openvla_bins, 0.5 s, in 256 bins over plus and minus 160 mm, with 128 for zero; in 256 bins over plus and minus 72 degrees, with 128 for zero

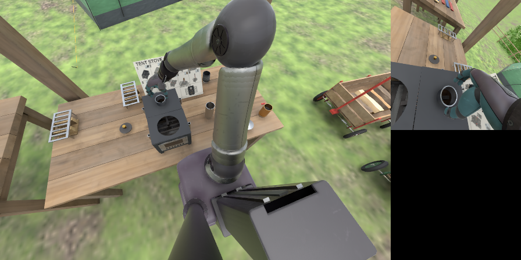R -196 -187 700, 1 43 90, -98 -19 10, 69, tips 15 5 125, 24 89 125, 6 88 125, -10 40 66, -22 39 60. Base. Camera 801, 0 -44 -90

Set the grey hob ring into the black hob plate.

128 128 127 128 128 128 182 128 128 128 128 128 128 128 128 128 128 128 128 128 128 128 128 128 128
